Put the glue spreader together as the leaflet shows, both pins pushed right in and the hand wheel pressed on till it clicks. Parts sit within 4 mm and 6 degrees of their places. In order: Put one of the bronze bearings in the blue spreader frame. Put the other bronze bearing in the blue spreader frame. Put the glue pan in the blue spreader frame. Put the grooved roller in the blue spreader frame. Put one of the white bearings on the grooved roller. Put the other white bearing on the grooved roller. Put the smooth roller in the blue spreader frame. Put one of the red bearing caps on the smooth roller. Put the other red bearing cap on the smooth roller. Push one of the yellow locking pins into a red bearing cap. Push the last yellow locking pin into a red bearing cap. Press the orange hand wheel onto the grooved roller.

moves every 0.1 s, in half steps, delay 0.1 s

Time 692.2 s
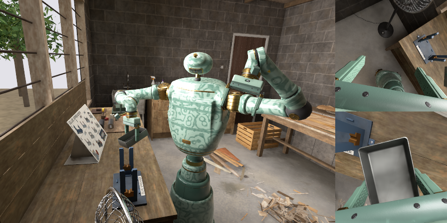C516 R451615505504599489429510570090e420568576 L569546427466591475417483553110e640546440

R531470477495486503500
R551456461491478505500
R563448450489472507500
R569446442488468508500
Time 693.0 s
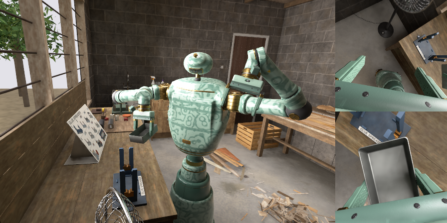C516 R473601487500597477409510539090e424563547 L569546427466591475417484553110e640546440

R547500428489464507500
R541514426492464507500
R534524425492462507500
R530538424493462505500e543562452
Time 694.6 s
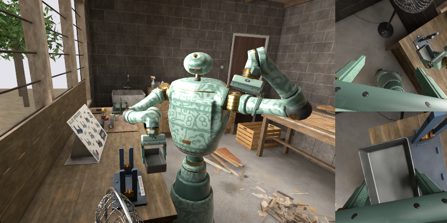C516 R487619449509595469403502476090e445586524 L569546427466591475417483553110e640546440

R499498502
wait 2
R500498503
hold
R490504500
R474516494
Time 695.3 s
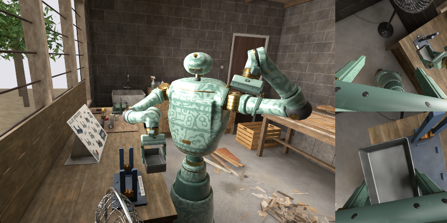C516 R487620449509595469403502476090e445586524 L569546427466591475417483553110e640546440

R453532488
R434548483
R421556480
R414560480
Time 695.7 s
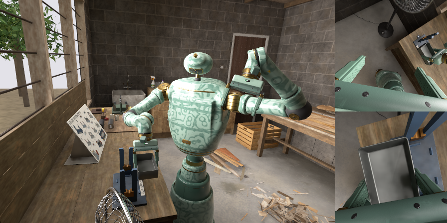C516 R474629445509595470403502476090e444590528 L569546427466591475417483553110e640546440

R418560481500498500500
R428562484
R449554487499500502500
R471544495
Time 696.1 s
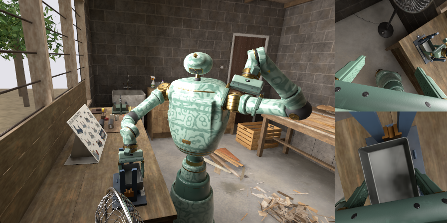C516 R459642441510595470403502476090e446594529 L569546427466591475417483553110e640546440

R488532498
R496524499
R502516501
hold
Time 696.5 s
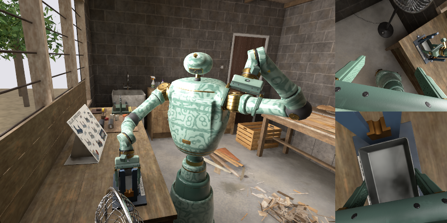C516 R457647441509595469403501476090e447596529 L569546427466591475417483553110e639546440

hold
hold
R502498501500500500500
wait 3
R502500501500500500516
R504502501501500498500
hold
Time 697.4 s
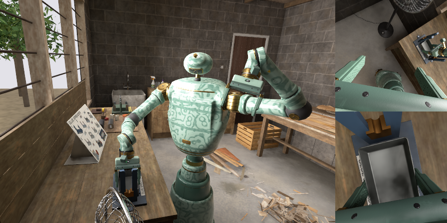C516 R458647441508595469403501476106e447596529 L569546427466591475417483553110e640546440

R502502501
hold
hold
R502488501
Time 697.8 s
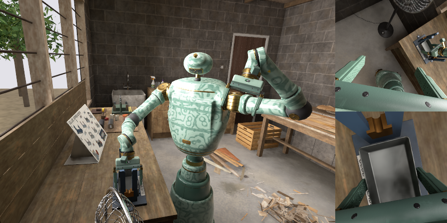C516 R458648441509595469403501476106e447596529 L569546427466591475417483553110e640546440

R502466501
R499440502
R499414502
R498394503
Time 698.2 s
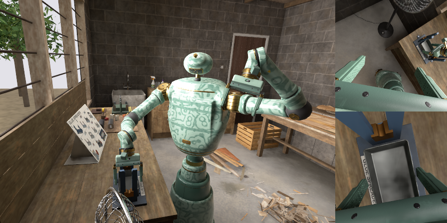C516 R458639441509595469403501476106e444591529 L569546427466591475417483553110e639546440

R495388509500504500500
R487390523501512498466
R478402544501520498500
R467420563501528498500
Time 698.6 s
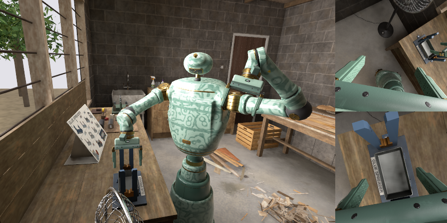C516 R456617444508595469402502481085e437581531 L569546427466591475417483553110e640546440

R461446578501536498500
R457464586500540497500
R456478588501540496500
R457482586502540497500
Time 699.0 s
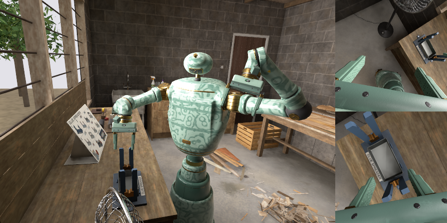C516 R448606460500594467400503507072e427576545 L569546427466591475417483553110e640546440

R457484586502540497500
R456482588501540498500
R456482590501540498500
R456484590502540497500
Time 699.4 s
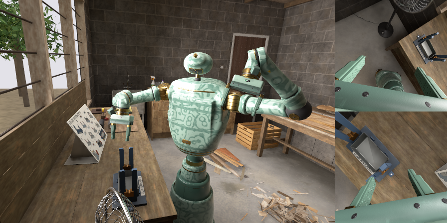C516 R440603475494595469405504531072e422572558 L569546427466591475417483553110e640546440

R456484590501540496500
R457484589500540497500
R456484590501542498500
R456486590502542497500
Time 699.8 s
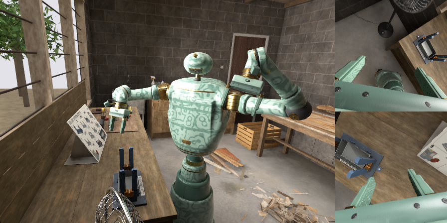C516 R430599496486595472420506559072e420564580 L569546427466591475417483553110e640546440

R456488590501540498500
R457490589500540497500
R457494589500540497500
R457496589501540498500
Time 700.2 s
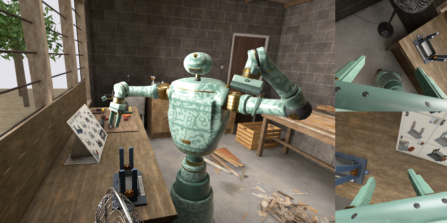C516 R421597514480595477440507580072e423559598 L569546427466591475417483553110e640546440

R458498592501540498500
R459500590498540499500
R459502590498540499500
R458504592498540499500
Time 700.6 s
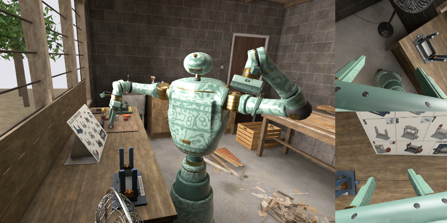C516 R412596532475595483465508593072e431553615 L569546427466591475417483553110e640546440

R458506592498540499500
R459510590498540499500
R460512588498538499500e545482549
R459514590498538499500
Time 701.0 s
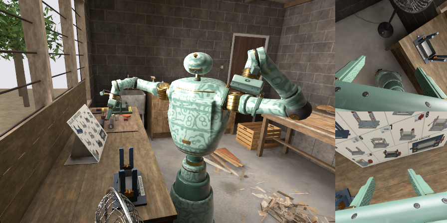C516 R404598548472595488490510599072e438547624 L569546427466591475417483553110e640546440

R459516590497540500500
R459518590497540500500
R460520588497540500500
R460522588497538500500
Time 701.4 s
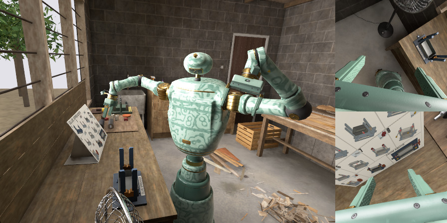C516 R394602569470595495522512597072e449543634 L569546427466591475417483553110e640546440

R462524590497538500500e525496517
R462526590497540500500e523504519
R463528588496540502500
R461530587496540502500
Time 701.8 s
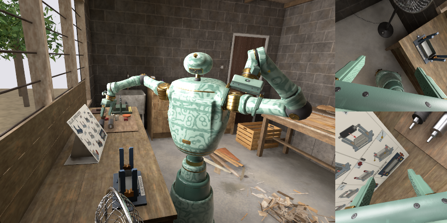C516 R386607587470595500548515586072e453543637 L569546427466591475417483553110e640546440

R460530588496538502500
R460530588496538502500
R462530590497540500500
R463530588497540500500e492512497
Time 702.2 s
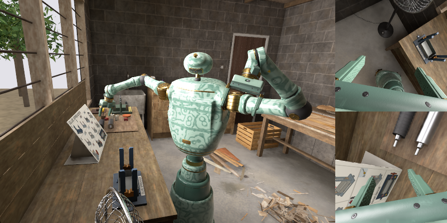C516 R377613606470595506570518569072e453543637 L569546427466591475417483553110e640546440

R463528585496538502500e487520494
R461528587496538502500
R463528585496540502500
R463532585497540500500
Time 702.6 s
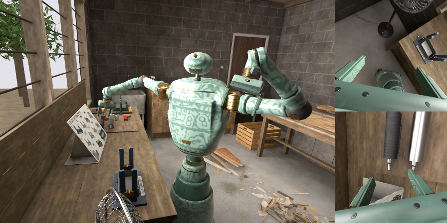C516 R370619622472595510585520549072e451546636 L569546427466591475417483553110e640546440

R464536581499536502500
R468540566499530502500
R476542543499518502500
R486536517499508502500
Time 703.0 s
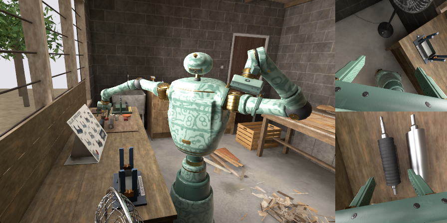C516 R362628640475596515595521523072e443552630 L569546427466591475417483553110e640546440

R495520503
hold
hold
R500500500
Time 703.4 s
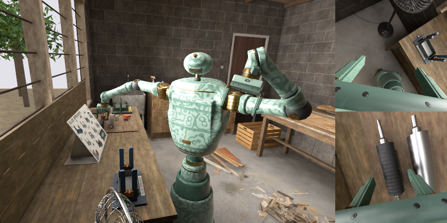C516 R361632641475596515595522522072e441553628 L569546427466591475417483553110e639546440

hold
R497504500
R489516501501498498500
R482532503
R482546503501498498500
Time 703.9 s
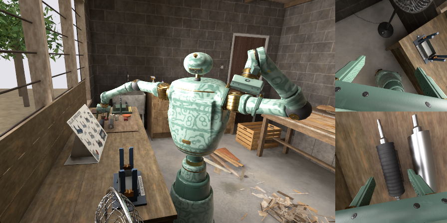C516 R359634641475596515595521522072e438555625 L569546427466591475417483553110e640546440

R486546504502498501500
R492536504
R498528503
R498524503
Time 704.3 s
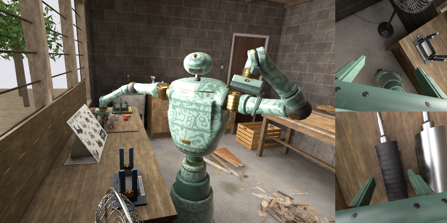C516 R357643642475596516595521523072e433559619 L569546427466591475417483553110e639546440

R498518503
R497510500
hold
hold
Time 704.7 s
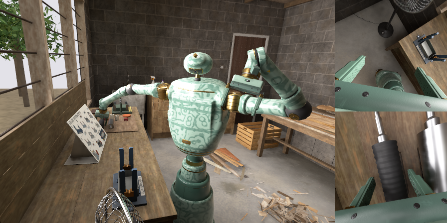C516 R356647642475596516595521523072e432561616 L569546427466591475417483553110e639546440

R502500501500500500460
R502500501500500500460
R502500501500500500460
R498498499500500500490
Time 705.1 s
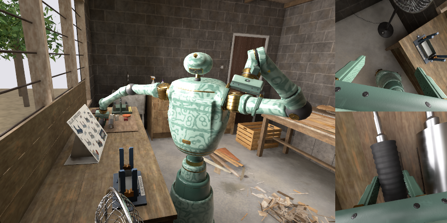C516 R357647642475596516595521523049e432561616 L569546427466591475417483553110e639546440

R498498499500500500490
R498498499500500500490
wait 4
R500476500
R501452498
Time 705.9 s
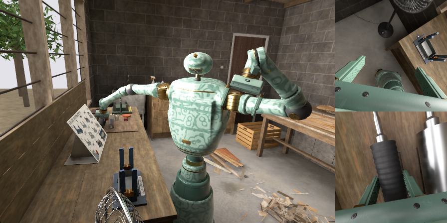C516 R357647642476596516595520523049e432560617 L569546427466591475417483553110e640546440

R508422496
R518402487499500502500
R536412467498502503500
R555438444498502506500e562446557
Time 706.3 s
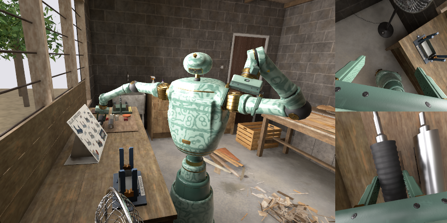C516 R359631640475596516595521523049e442553629 L569546427466591475417484553110e639546440

R569464427497500508500
R575478422497500508500
R578486419497500508500
R577486416496502505500
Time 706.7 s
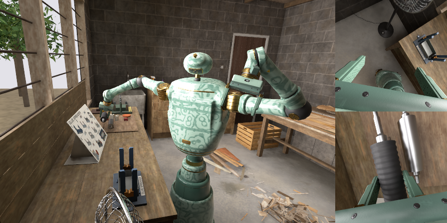C516 R373624626470594515594526522049e453542637 L569546427466591475417484553110e639546440

R573486412496502505500e523478510
R565486409e513486506
R556486401498500503500e497492495
R548486398498502503500e483496486
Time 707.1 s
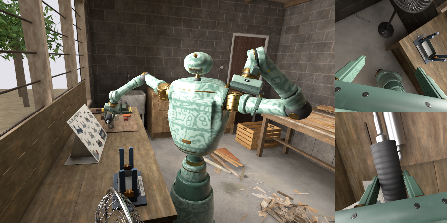C516 R387622608467593514593529521049e456538638 L569546427466591475417484553110e640546440

R540486392e468506479
R533486391500502500500
R523486391
R516486390502502501500
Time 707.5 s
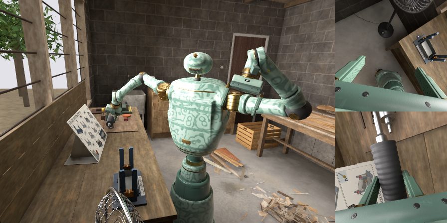C516 R394620589467593515593530520049e450539634 L569546427466591475417484553110e640546440

R512486392502502501500
R511486396501502498500
R508486419
R506490444
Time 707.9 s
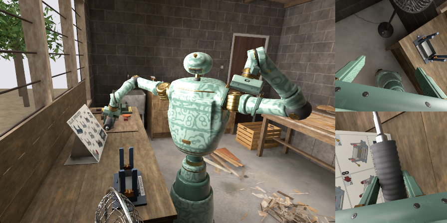C516 R397618565468593517594529518049e435549621 L569546427466591475417484553110e640546440

R502492471
R503494490
hold
hold
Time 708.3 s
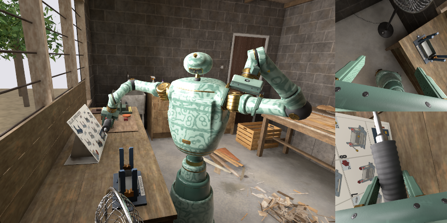C516 R397617560468593517594529518049e433551618 L569546427466591475417484553110e640546440

hold
hold
hold
R503494500
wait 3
R503496500502502501500 B500503503
B498512513
B496524525
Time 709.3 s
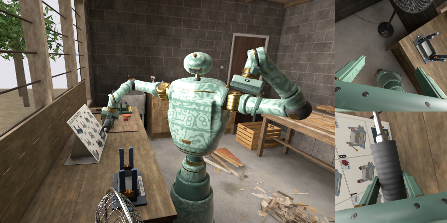C516 R398618558468593517594529518049e434551616 L569546427467591475416484552110e643546440

B494535536
R510488497 B494540542
B493540543
B494535538
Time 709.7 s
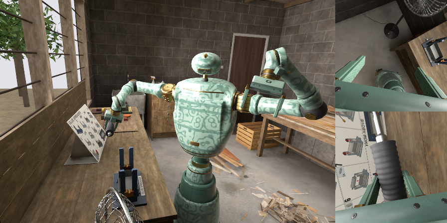C516 R410617539466593514592529527049e439551601 L592546423469591472412484545110e662546443

B496525527
B498513513
hold
hold
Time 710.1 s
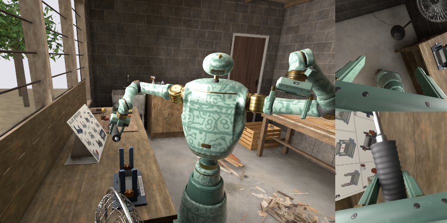C516 R422617522465593512589530534049e446551586 L614546422471591470409483537110e680546448

hold
hold
hold
hold
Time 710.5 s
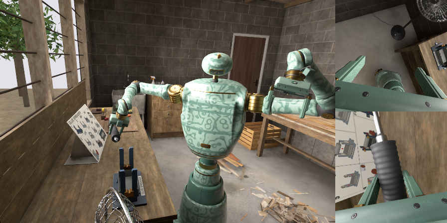C516 R421617523465593511589529534049e446551587 L612546422471591469409484537110e680546448

hold
hold
hold
R514482486497500500500
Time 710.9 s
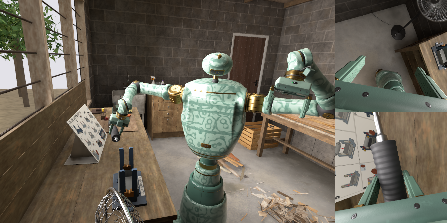C516 R421617523465593511589529534049e446551587 L612546422471591469409484537110e680546448

R526468467493500499500
R539452444490500500500
R550444430487500500500
R555442421487500500500
